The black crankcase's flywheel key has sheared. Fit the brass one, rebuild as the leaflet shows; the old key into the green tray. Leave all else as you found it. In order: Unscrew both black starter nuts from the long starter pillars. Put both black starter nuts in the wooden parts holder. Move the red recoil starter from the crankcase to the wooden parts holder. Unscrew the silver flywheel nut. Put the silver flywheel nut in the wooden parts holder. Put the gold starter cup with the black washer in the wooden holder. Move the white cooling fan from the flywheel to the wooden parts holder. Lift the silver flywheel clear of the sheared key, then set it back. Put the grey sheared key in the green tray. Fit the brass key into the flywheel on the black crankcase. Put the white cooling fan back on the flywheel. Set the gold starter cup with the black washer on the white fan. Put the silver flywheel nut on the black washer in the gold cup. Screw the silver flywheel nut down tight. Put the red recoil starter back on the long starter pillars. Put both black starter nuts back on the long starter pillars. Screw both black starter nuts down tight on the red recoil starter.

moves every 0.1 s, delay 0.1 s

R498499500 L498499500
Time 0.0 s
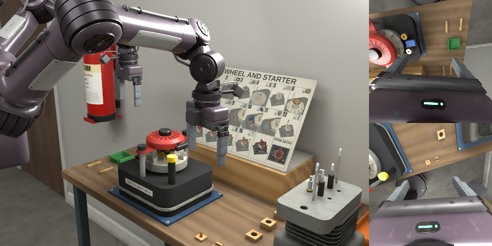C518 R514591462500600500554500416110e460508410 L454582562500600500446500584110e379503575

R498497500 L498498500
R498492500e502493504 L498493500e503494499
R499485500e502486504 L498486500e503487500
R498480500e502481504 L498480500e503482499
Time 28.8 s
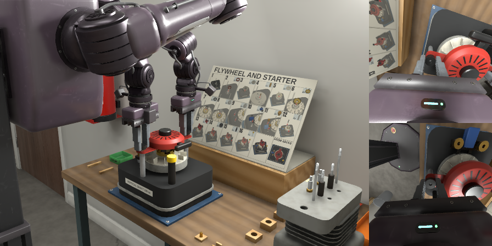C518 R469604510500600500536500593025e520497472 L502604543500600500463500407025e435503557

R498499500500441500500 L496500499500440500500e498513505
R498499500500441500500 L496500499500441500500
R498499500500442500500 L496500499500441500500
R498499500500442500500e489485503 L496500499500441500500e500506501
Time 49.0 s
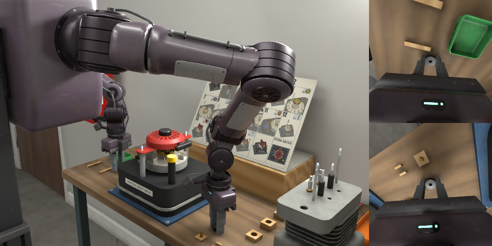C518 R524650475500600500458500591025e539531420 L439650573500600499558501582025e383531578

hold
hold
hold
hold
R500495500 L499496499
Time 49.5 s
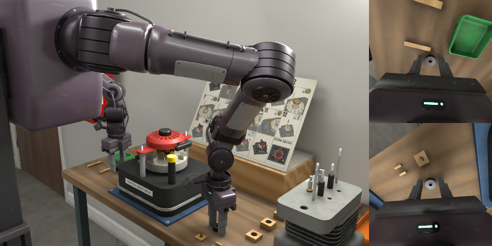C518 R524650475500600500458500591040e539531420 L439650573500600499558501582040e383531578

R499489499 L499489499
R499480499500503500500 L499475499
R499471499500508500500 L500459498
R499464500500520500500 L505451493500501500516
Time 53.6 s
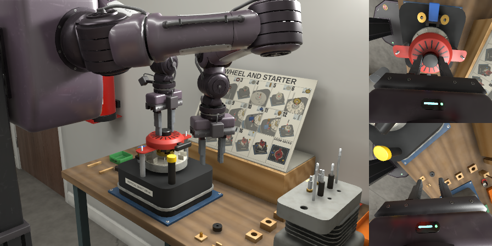C518 R520605486500600500596500526040e539511420 L486598526500600500570500571039e428497561

hold
hold
L498492500
L498484500
L498476501
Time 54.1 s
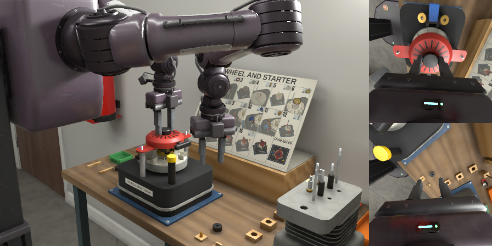C518 R520605486500600500596500526040e539511420 L486595527500600500570500571039e427496561

R497498500 L497472504e492485499
R494495504 L495471516e486484503
R490492510e500490516 L492472530e478485507
R481490522e498485530 L489474543e473487510
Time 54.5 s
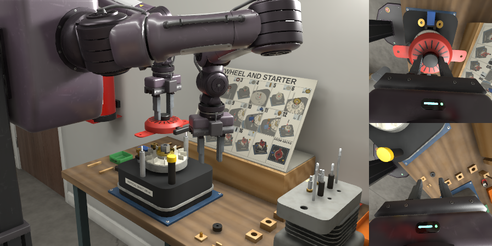C518 R518603488500600500596500526040e539509423 L484583533500600500571500571039e420489563

R471489533e496486544 L486476552e471490510
R466490540e491483553 L485482557e472493510
R463492542e487487555 L485490556e477497508
R463494542e484495554 L485500555500500500500e482503508
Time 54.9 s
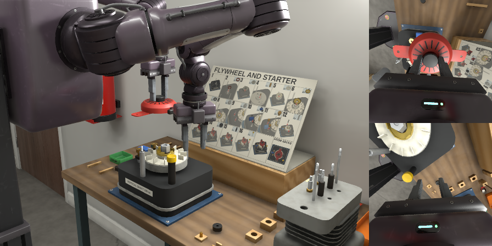C518 R504599505501600500596499526040e536502445 L478577558500600500571500571039e407486568

R463497541e481500552 L486511553e488508508
R465499540e479503548 L488525548e495514508
R469501535e478505541 L490536542e501520508
R478504524 L491544533e505525508
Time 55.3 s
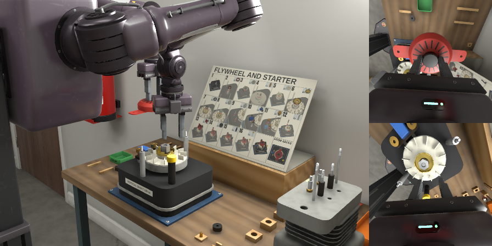C518 R489599523501600500596500526040e526503466 L473588580500600499571501571039e403492572

R487505513 L493549525e507534509
R495503504501499501500 L495553516
L498555510e512540505
R501500497500500500500 L499554505e512541503
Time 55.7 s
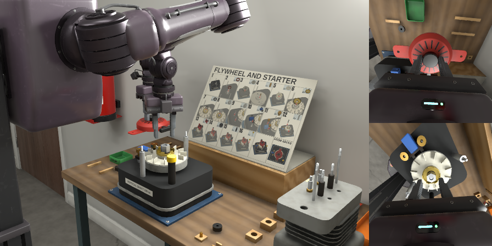C518 R485601527500600500596500527040e524504469 L470611590499600499571501571039e405507575

R500500498 L499551502e513536500
L499544500e514529497
L500538498e514526495
L501533497e514523494
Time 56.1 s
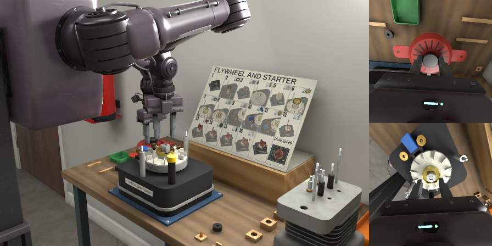C518 R485601527500600500596500527040e524504470 L470633591500600499571501571039e410521575

L501528497
L501519497
L500510498
L499503499
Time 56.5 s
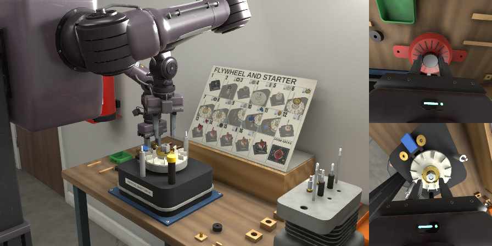C518 R485601527500600500596500527040e524504470 L470643591500600499571500571040e413527573

hold
hold
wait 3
R501499498
L499499498500501500500
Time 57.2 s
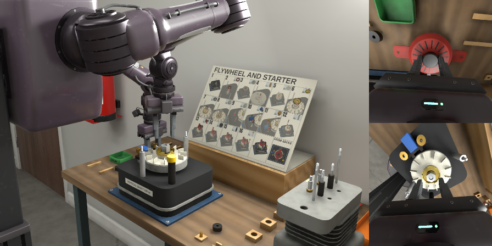C518 R486601527500600500596500527040e524504470 L470643591500600500571500571039e413527573

hold
hold
R499508499
R500517499
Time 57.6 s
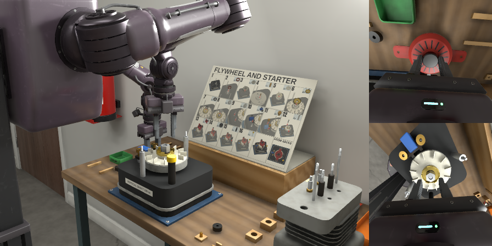C518 R486602527500600500596500527040e524505470 L470643591500600500571500570039e413527573

R500520499
R500518499501500500476 L500501499500500500517
R500511498
hold
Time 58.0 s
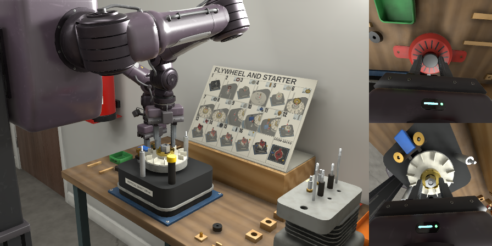C518 R486610527500600500596500527040e524509471 L470643591500600500571500570039e413527573

hold
hold
hold
R499499499500496500500 L499497498
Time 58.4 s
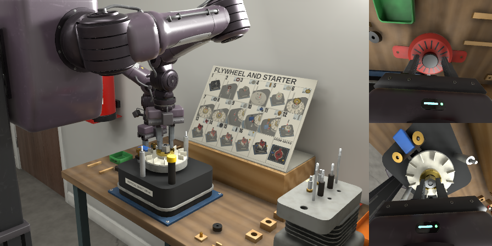C518 R486610527500600500596500527025e524509471 L470643591500600499571500570056e413528573

R499499499500477500500 L498491497500501500500
R499499499500456500500e494488505 L497483496500503500512
R499499499500448500500 L490471489500507500500
R499499499500446500500e492484505 L482463479500512500500
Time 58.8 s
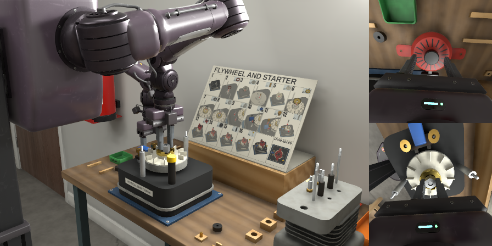C518 R486610527500600500568500573025e522505472 L468636588500600499575500566068e409522575

R499499499500446500500 L476460472500515500500
R499499499500446500500 L472460467500515500500
R499499499500446500500e489485506 L470461464500516501500
R499499499500447500500 L470464463500516501500
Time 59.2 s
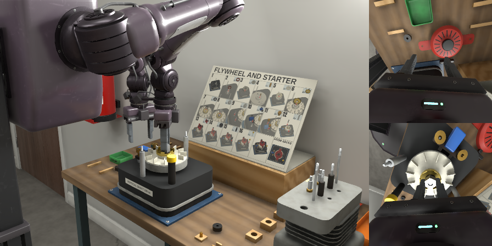C518 R486610527500600500492500600025e518498474 L457619575500600500588500547068e393509578

R499499499500447500500 L471468465500515501500
R499499499500446500500e487485506 L473471468499513501500
R499499499500446500500e490489505 L480479475499510500500
R499499499500446500500e494495503 L487487484500506500500
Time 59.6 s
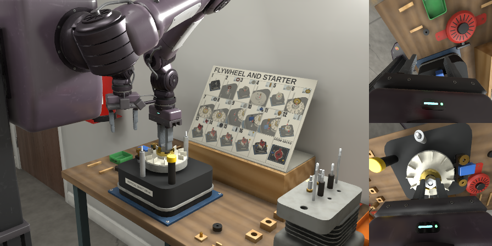C518 R486610527500600500422500563025e514492476 L446606562500600500596500529068e382503578

R499499499500446500500e498500502 L494494492500503501500
R499499499500446500500e498500502
R499499499500447500500e499499501 L500499499
R499499499500447500500e500501501
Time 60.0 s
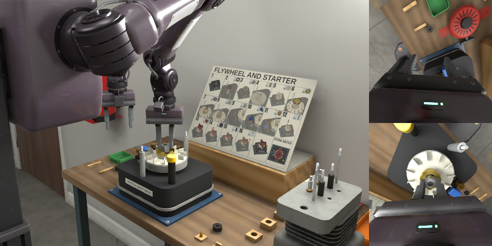C518 R486610527500600500401500485025e513491476 L444605560500600500597500526068e381503577

R499499499500446500500e500502501
R499499499500446500500e500502501
R499499499500447500500e501502500
R499499499500447500500e498498501
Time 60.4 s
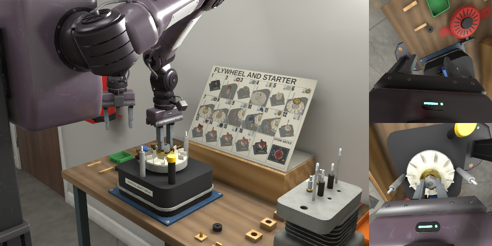C518 R486610527500600500443500418025e513491476 L444605560500600500597500526068e381503577

R499499499500446500500e499500501
R499499499500446500500
R499499499500446500500
R499499499500450500517
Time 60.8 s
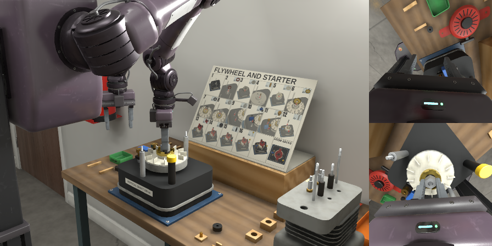C518 R486610527500600500522500403025e510488477 L444605560500600500597500526068e381503577

R499499499500470500500
R499499499500490500500
hold
R499499499500500500500
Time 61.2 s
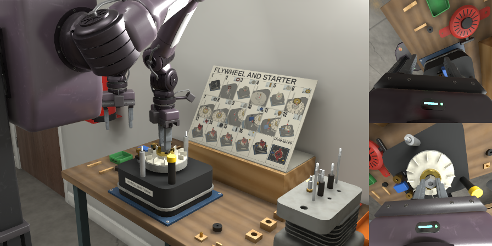C518 R486610527500600500548500412039e508486477 L444605560500600500597500526068e381503577

hold
R501500499500504500500
R501500498500525500500
R501499498500546500500
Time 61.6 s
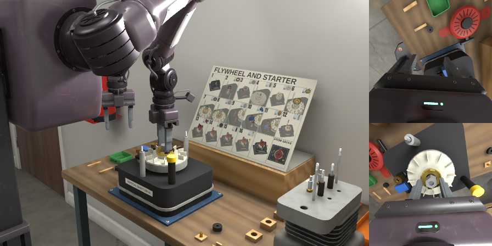C518 R486610527500600500533500406042e509487477 L444605560500600500597500526068e381503577

R500499499501555500500
R500500499501557500500
R500500498500557500500
R500499498500557500500
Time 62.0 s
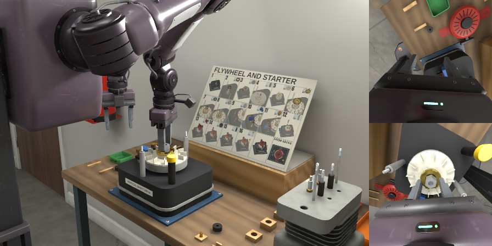C518 R486610527500600500450500413042e516495475 L444605560500600500597500526068e381503577

R500499499500557500500
R500499499500557500500
R500500498500557500500e507516498
R499500498500557500500
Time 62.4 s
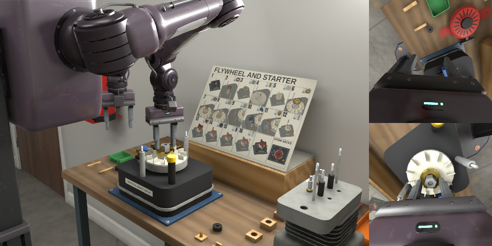C518 R486610527500600500402500482042e521502473 L444605560500600500597500526068e381502577

R499499499500557500500
R500499498500556500500
R500500498500556500500
R500500499500557500500e503514499
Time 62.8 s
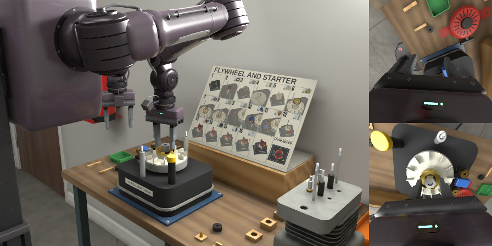C518 R486610527500600500423500564042e524510471 L444605560500600500597500526068e381502577

R500499499500557500500e502507499
R500499499500557499500e499501501
R499500498500557500500e499501501
R499499498500557500500e499500501
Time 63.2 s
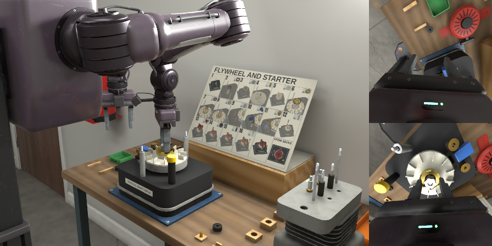C518 R486610527500600500500500600042e524512471 L444605560500600500597500526068e381503577

R500499498500557500500e499500501
R500500499500557500500e501502500
R500499499500557500500e501501500
R500500498500557500500e499500501
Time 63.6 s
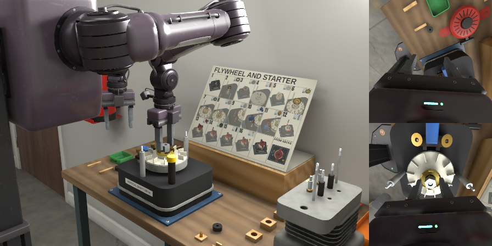C518 R486610527500600500576500565042e525512471 L444605560500600500597500526068e381502577

R500500498500557500500e499502501
R500499499500553500474e499500501
R500499499500533500500
R500499498500511500500
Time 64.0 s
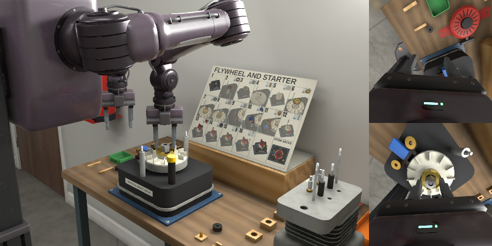C518 R486610527500600500600500499042e524512471 L444605560500600500597500526068e381503577

hold
hold
hold
hold
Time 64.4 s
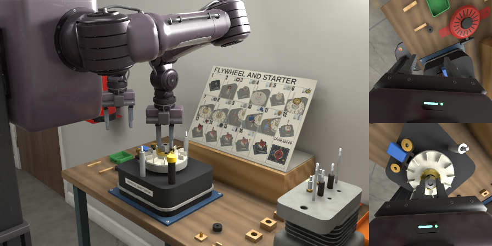C518 R486610527500600500600500497025e524512471 L444605560500600500597500526068e381503577

hold
hold
hold
L501499497
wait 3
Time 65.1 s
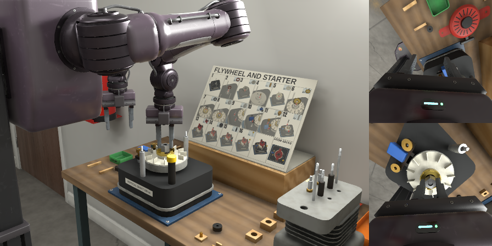C518 R486610527500600500600500497025e524512471 L445605560500600500597500526068e381503577

R499500499500476500500
R499499499500452500500e495486504
R499499499500443500500
R499499499500443500500
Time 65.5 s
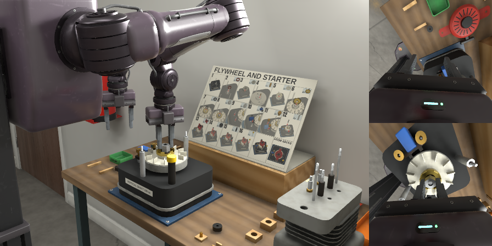C518 R486610527500600500585500553025e523507472 L445605560500600500597500526068e381503577

R499499499500443500500e493484504
R499500499500443500500
R499500499500443500500
R499500499500443500500e490483505
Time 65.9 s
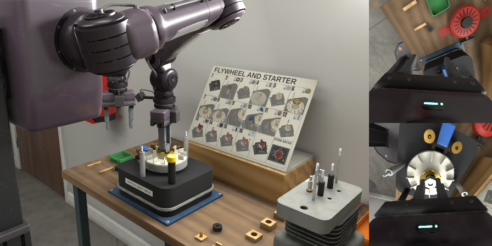C518 R486610527500600500514500599025e520501473 L444605559500600500597500526068e381503577

R499500499500443500500
R499500499500443500500
R499500499500443500500e487484506
R499500499500443500500
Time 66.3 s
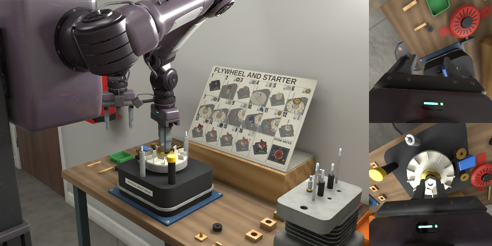C518 R486609527500600500433500575025e515493475 L445605560500600500597500526068e381502577

R499500499500443500500e493493503
R499500499500443500500e500503501
R499500499500443500500e501504501
R499500499500443500500e499501502
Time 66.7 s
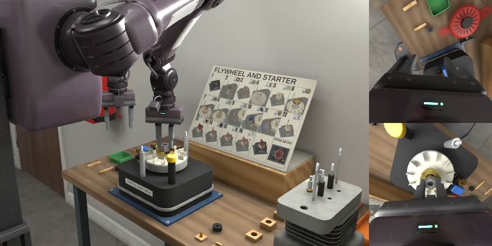C518 R486609527500600500400500497025e513491476 L445605560500600500597500526068e381503577

R499500499500443500500e500502501
R499500499500443500500e499502502
R499500499500443500500e498500502
R499500499500443500500e499502502
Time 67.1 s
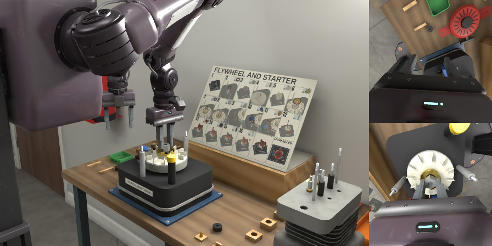C518 R486609527500600500438500422025e513490476 L445605560500600500597500526068e381502577

R499500499500443500500e500502501
R499500499500443500500e499501502
R499500499500443500500
R499500499500447500517
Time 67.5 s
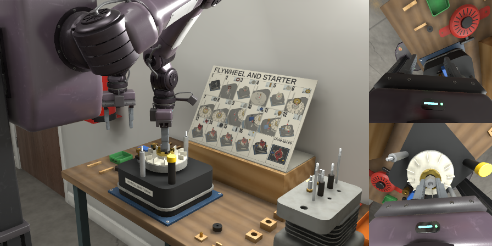C518 R486609527500600500520500402025e511488476 L445605560500600500597500526068e381502577

R499500499500467500500
R499500499500489500500
L500499499
hold
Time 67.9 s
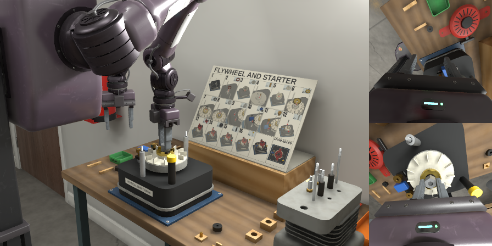C518 R486610527500600500548500412042e509486477 L444605560500600500597500526068e381502577

hold
R500499499500505500500
R500499499500525500500
R500499498500546500500
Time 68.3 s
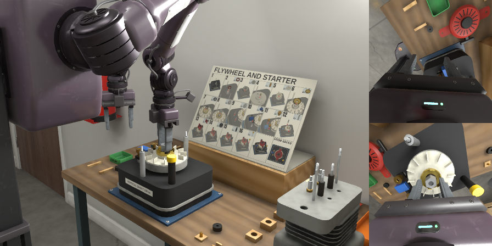C518 R485609527500600500533500406042e510488477 L444605560500600500596500526068e381502577

R501500498500555500500
R501500499500556500500
R500499498500557499500
R500499498500557499500
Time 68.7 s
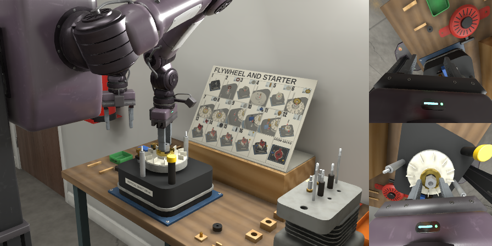C518 R486609527500600499450500413042e517495475 L445605560500600500597500526068e381502577

R500499499501557500500
R500500499501557500500e508515497
R500500498500556500500
R500500498500557500500
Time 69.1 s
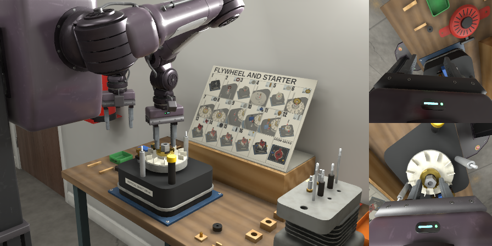C518 R486609527500600500402500482042e521502473 L444605560500600500597500526068e381502577

R499499499500557500500
R500499499500557500500
R500500499500557500500
R500500498500557500500e503512498
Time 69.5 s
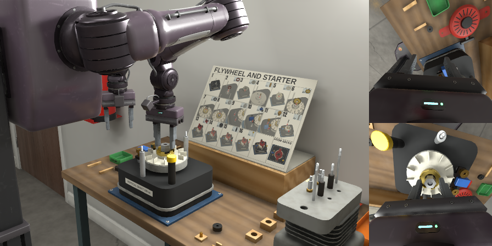C518 R486609527500600500423500564042e524510471 L444605560500600500597500526068e381502577

R500499498500557500500e500502500
R499499499500557500500
R499499499500556500500e499500501
R500500498500557500500e499498501
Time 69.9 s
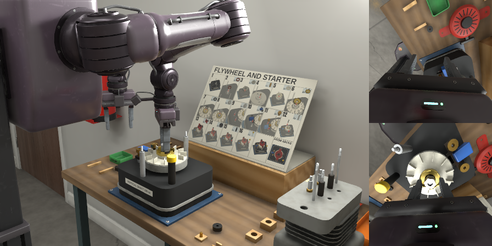C518 R486609527499600500499500600042e524511471 L444605560500600500597500526068e381503577

R500499499500557500500e499499501
R500500498500557500500e501503500
R500500498500557500500e499499501
R500500499500557500500
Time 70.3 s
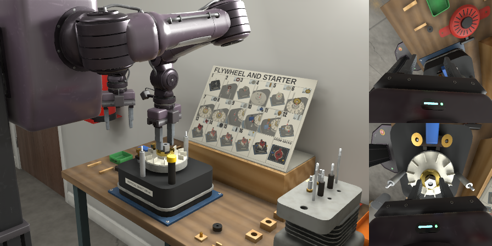C518 R486609527500600500576500565042e524511471 L445605560500600500597500526068e381502577

R500499499500557500500e499500501
R500499498500553500474e499497501
R499499498500532500500
R499499498500511500500
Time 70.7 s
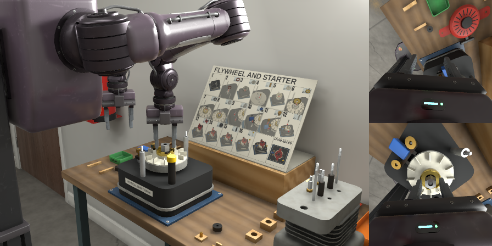C518 R486609527500600500600500499042e524511471 L444605560500600500597500526068e381503577

hold
hold
hold
R499500499
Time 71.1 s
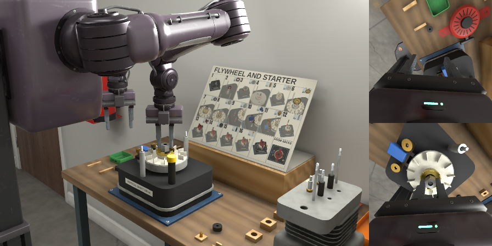C518 R486609527501600500600499497025e524512471 L445605560500600500597500526068e381503577

hold
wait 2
R499500499500476501500
R499500499500452501500
R499500499500444500500e495485504
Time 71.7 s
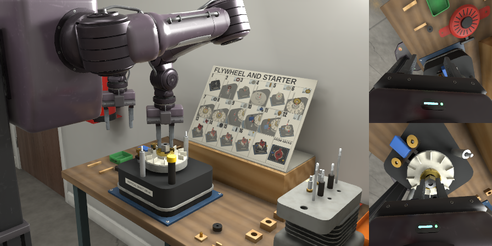C518 R486609527500600500595500533025e524510471 L445605560500600500597500526068e381503577

R499500499500443500500
R499500499500442501500
R499500499500443500500e491483505
R499500499500443500500
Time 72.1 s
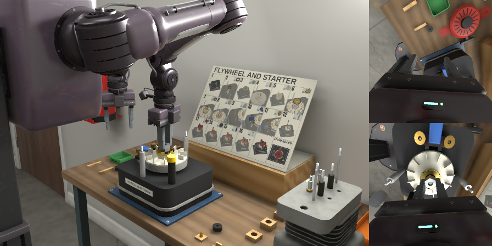C518 R486609527500600500536500593025e521502473 L445605560500600500597500526068e381502577

R499500499500443500500
R499500499500443500500e489485506
R499500499500443500500
R499500499500443500500
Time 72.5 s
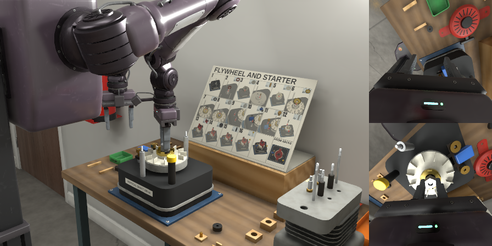C518 R486609527500600500451500587025e517495474 L445605560500600500597500526068e381502577

R499500499500443500500
R499500499500443500500e491492505
R499500499500443500500e496498503
R499500499500443500500e497499502
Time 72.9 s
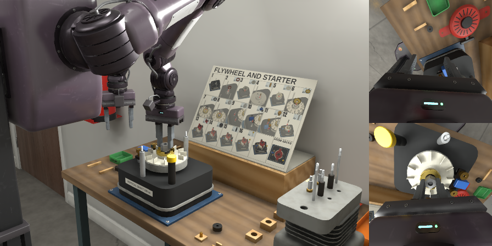C518 R486609527500600500402500519025e513491476 L444605560500600500597500526068e381502577

R499500499500443500500e498501502
R499500499500443500500e499501502
R499500499500443500500e498500502
R499500499500443500500e500502501
